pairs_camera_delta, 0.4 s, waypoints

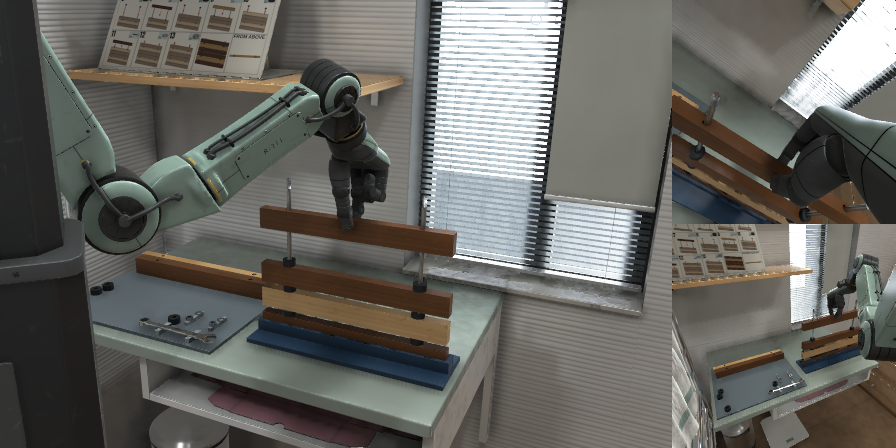R 28 -10 1125, -1 95 30, 46 -26 85, 5, tips 19 39 148, 21 72 150, 8 54 76, -13 52 67. Base. Camera 1342, 1 -95 -31

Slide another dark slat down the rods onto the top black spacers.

position x=-2 y=+52 z=+17 rotation rx=+0.2 ry=+0.2 rz=-0.3 grip=-5 thumb thumb_x=+1 thumb_y=+4 thumb_z=-1 index index_x=+1 index_y=-5 index_z=-1 middle middle_x=+0 middle_y=+0 middle_z=+0 ring ring_x=+0 ring_y=+0 ring_z=+0 | base forward=+0 left=+0 turn_left=+0.0
